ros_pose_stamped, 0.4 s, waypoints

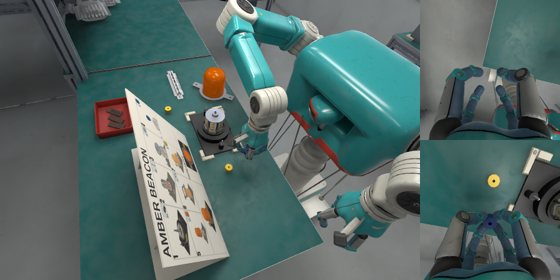R 426 0 831, 0 0 -100, -59 -81 0, 19, tips 0 -16 122, 16 0 122, 0 16 122, -16 0 122. L 400 289 931, -1 1 -100, 81 -58 -1, 36, tips 0 25 123, 25 0 123, 0 -25 123, -25 0 123. Camera 733 271 1398, -30 -51 -81, -90 42 7
right_pose: {position: {x: 0.4255, y: -0.0002, z: 0.8306}, orientation: {x: 0.950, y: -0.312, z: 0.002, w: 0.002}}
right_gripper: {position: 0.0185}
right_thumb: {thumb_x: 0.0000, thumb_y: -0.0157, thumb_z: 0.1221}
right_index: {index_x: 0.0159, index_y: 0.0000, index_z: 0.1225}
right_middle: {middle_x: 0.0000, middle_y: 0.0162, middle_z: 0.1222}
right_ring: {ring_x: -0.0159, ring_y: 0.0000, ring_z: 0.1223}
left_pose: {position: {x: 0.4005, y: 0.2888, z: 0.9311}, orientation: {x: -0.889, y: -0.458, z: 0.002, w: 0.004}}
left_gripper: {position: 0.0362}
left_thumb: {thumb_x: 0.0000, thumb_y: 0.0248, thumb_z: 0.1232}
left_index: {index_x: 0.0247, index_y: 0.0000, index_z: 0.1229}
left_middle: {middle_x: 0.0000, middle_y: -0.0248, middle_z: 0.1234}
left_ring: {ring_x: -0.0246, ring_y: 0.0000, ring_z: 0.1232}

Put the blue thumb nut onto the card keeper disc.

right_pose: {position: {x: 0.4321, y: -0.0305, z: 0.9076}, orientation: {x: 1.000, y: 0.013, z: 0.000, w: 0.004}}
right_gripper: {position: 0.0038}
right_thumb: {thumb_x: 0.0000, thumb_y: -0.0080, thumb_z: 0.1182}
right_index: {index_x: 0.0036, index_y: 0.0000, index_z: 0.1166}
right_middle: {middle_x: 0.0000, middle_y: 0.0047, middle_z: 0.1165}
right_ring: {ring_x: -0.0037, ring_y: 0.0000, ring_z: 0.1163}
left_pose: {position: {x: 0.4003, y: 0.2887, z: 0.9312}, orientation: {x: -0.889, y: -0.458, z: 0.002, w: 0.004}}
left_gripper: {position: 0.0359}
left_index: {index_x: 0.0249, index_y: 0.0000, index_z: 0.1229}
left_middle: {middle_x: 0.0000, middle_y: -0.0247, middle_z: 0.1235}
left_ring: {ring_x: -0.0248, ring_y: 0.0000, ring_z: 0.1233}
